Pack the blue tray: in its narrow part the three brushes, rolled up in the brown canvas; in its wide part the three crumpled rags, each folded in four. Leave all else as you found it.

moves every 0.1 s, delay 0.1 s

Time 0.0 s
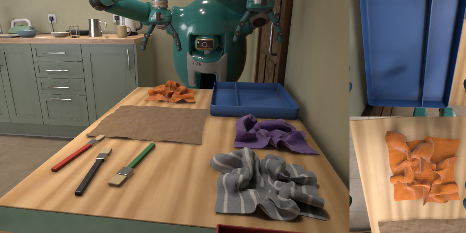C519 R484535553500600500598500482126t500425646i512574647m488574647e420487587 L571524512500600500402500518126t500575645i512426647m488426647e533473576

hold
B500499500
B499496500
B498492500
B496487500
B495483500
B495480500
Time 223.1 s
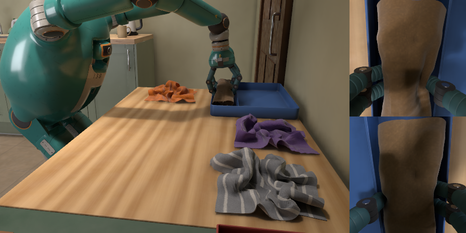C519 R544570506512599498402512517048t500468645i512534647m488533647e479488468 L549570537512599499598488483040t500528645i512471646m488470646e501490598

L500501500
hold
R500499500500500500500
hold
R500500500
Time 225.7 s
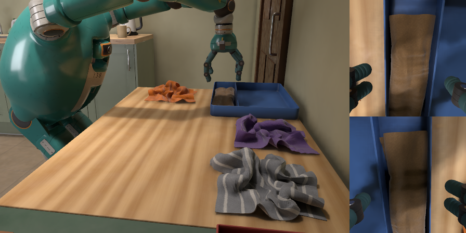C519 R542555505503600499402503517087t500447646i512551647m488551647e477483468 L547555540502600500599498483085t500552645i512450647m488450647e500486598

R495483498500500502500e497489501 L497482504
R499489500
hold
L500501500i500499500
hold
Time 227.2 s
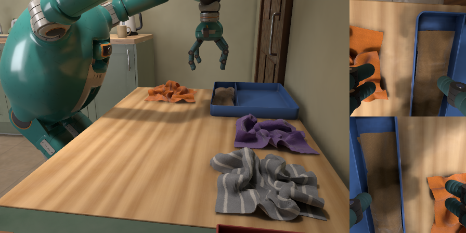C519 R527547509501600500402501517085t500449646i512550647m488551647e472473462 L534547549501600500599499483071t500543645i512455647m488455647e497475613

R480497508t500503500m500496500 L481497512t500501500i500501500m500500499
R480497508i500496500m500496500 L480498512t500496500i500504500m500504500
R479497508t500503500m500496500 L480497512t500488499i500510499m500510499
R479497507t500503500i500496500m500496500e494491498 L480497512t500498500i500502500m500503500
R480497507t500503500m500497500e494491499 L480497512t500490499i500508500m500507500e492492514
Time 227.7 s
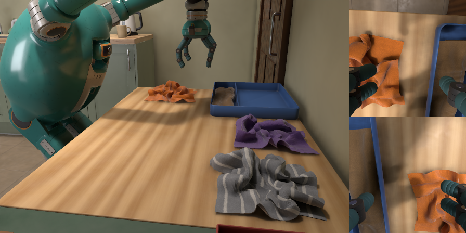C519 R516545514501600500401501517076t500452646i512545647m488546647e469470459 L523545555501600500599499483068t500543646i512458647m488458646e494472623

R479497508t500503500i500496500m500496500e495492499 L480497512t500501500i500499500m500498500
R479497508t500503500e495493498 L481497512m500498500
R481498508t500501500i500499500m500499500e496494499 L482498512
R488499505t500508499i500494499m500494499 L488499508
Rt500502500i500499500m500499500
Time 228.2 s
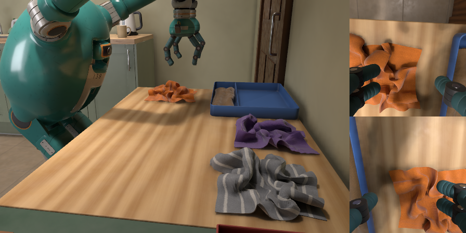C519 R505544518501600500402501517068t500456646i512541647m488542647e466465458 L513544562501600500599499483063t500541645i512460646m488460646e489469631

Rt500506500i500495500m500495500
Rt500498500i500502500m500502500
R500501500t500499500i500501500m500501500 L500501500t500499500i500501500m500501500
R501507500m500501500 L501506499
R502513501t500501500i500499500m500499500 L501513498
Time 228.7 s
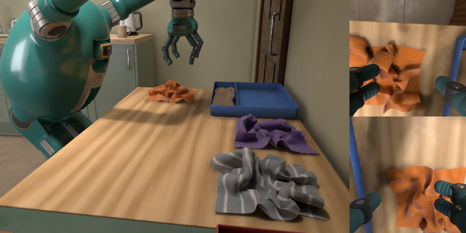C519 R504544518500600500402500517062t500460645i512539647m488539647e465465458 L512544562501600500599499483064t500541645i512460646m488460646e489469632

R503516501t500505500i500496500m500496500 L502516498t500495500i500504500m500504500
R503516501t500502500i500498500m500498500 L502516499t500497500i500503500m500503500
R503516501t500506500i500496500m500495500 L501516499t500494499i500505500m500505500
R503516501t500501500i500499500m500499500e505505504 L501516499t500487498i500510499m500510499
R503516501 L501516498t500498500i500502500m500502500
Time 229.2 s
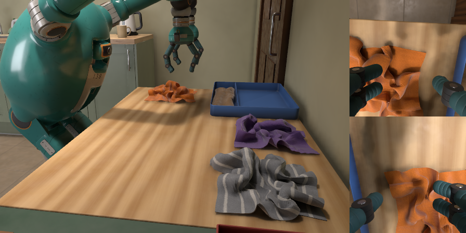C519 R505551519500600500402500517056t500463645i512536647m488536647e468469459 L512551562501600500599499483056t500537645i512464647m488463646e491472631

R502516501t500501500i500499500m500499500 L502516498t500494500i500506500m500506500
R502516501t500501500 L501517499t500504501i500498501m500499501
R503516501t500501500m500499500 L501516499t500502500i500500501m500500501
R503516501t500504499i500497499m500497499 L501515499i500499500
R502516501t500502500i500497500m500497500 L501515498t500500501i500501500m500501500e504506493
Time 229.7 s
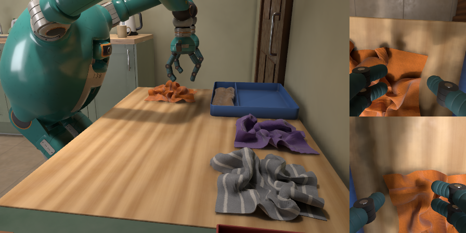C519 R507560519500600500402500517053t500465645i512535647m488535647e471473461 L513560561500600500599500483046t500532645i512468647m488468647e494476629

R502515501t500505499i500496499m500496499e504506505 L502516498t500495500i500504499m500504499e504504493
R502516501t500501500i500498500m500498500e504505505 L502516499t500497501i500503500m500503500
R503516502t500504500i500497500m500497500 L501515499t500496499i500504499m500504499
R503515501t500499501i500501501m500500501 L501515499t500501500i500501500m500501500
R502509500i500500501 L501509499t500501500
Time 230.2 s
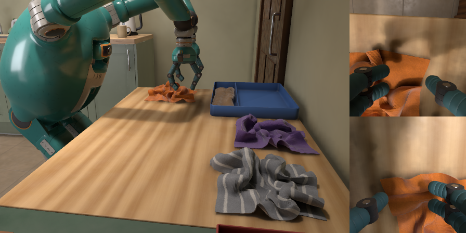C519 R508569520500600500402500517045t500469645i512531646m488531646e474477463 L514569560500600500599500483040t500529646i512472646m488471646e496480626

R500503500
hold
L500500500
R500501500 L500501500
R500505500500500501500 L500505500501500501500
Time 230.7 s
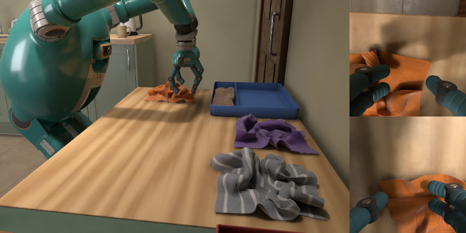C519 R509571520500600500402501517046t500468646i512531647m488531647e474479464 L514571560500600500599499483041t500530645i512472646m488472646e496481626

R500509500 L499509500t500499500
R500511500501500501500 L499511500500500502500
R501511500501500501500 L499512500
R501511500500500502500 L499512499500500501500
R500511501m500499500 L499511499500500501500
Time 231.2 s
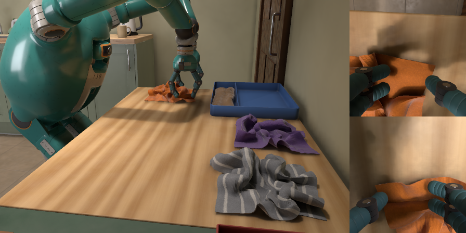C519 R509575520499600501402499517046t500468646i512531647m488531647e476482464 L513575560498600500599502483040t500529645i512472646m488472646e498484625

R500511501500500501500 L499511500500500502500i500501500m500501500
R500511500500500501500t500504500i500496500m500496500 L498511501t500497500i500503500m500503500
R499507500t500507499i500494499m500495499e501503501 L498507500t500493498i500504499m500504499
R496504500t500517495i500486496m500487496e500499501 L496504500t500497500i500503500m500502500e500497497
R495503501t500530489i500478493m500478493e500499501 L495503501501500501500t500496500i500503500m500503500e500496496
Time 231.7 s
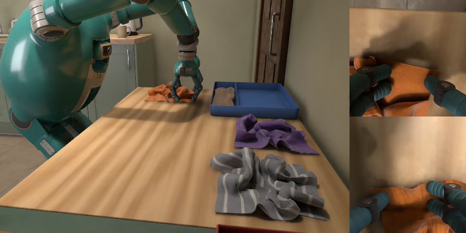C519 R509580520497600500402497517041t500470645i512528647m488528647e477485465 L513580560497600500598503483035t500527645i512474646m488474646e499487624

R496502501t500532485i500475491m500475491e500499500 L496502501t500484495i500512497m500513497e500500499
R496501500t500522489i500481493m500480493e500499499 L496503502t500472488i500522492m500522492e500503500
R496500500t500510497i500488497m500488497e499499498 L496502502t500471486i500524491m500524491
R496500500t500507499i500491498m500493499e499499498 L497500500t500481490i500519493m500518493
R496500501t500510497i500488497m500492499e500500500 L497499500t500487494
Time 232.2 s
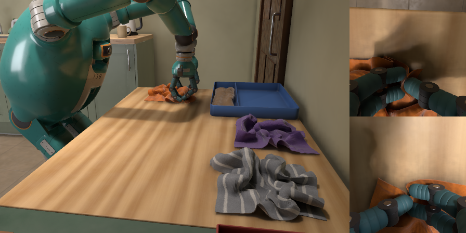C519 R507580521497600500402497517000t500497637i512509641m488505640e477484465 L511581560496600501598504483000t500504637i512491641m488491641e499486624

R496501501t500512495i500486495m500492498e500500500 L497499500t500486494i500515495m500514495
R495501501t500514493i500484494m500491497e500499501 L497500501t500485493i500515494m500515494
R496501500500500498500i500483493m500491496e499495501 L497500501499500498500t500484491i500517492m500516493
R496501500500500497500t500513494i500484494m500493497 L497499501499500496500t500483490i500518492m500517492
R498500500500500497500t500511495i500486495m500495498 Lt500484492i500517493m500516493
